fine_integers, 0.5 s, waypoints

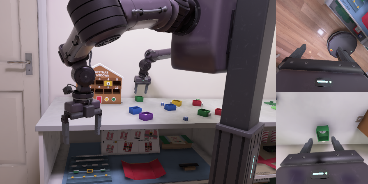R 684 -355 70, 26 -16 -95, 50 87 -1, 65. L 271 388 71, 0 0 -100, 0 -100 0, 110. Base. Camera -323 771 372, 66 -72 -20, -73 -68 6
68438,-35544,6966,7259,27442,-1273,6510,27063,38819,7147,31400,3,-42,11000,0,0,0

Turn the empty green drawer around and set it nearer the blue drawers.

69100,-35414,3512,7252,27445,-1275,6510,27080,38828,7142,31405,2,-48,11000,-12,-1,2
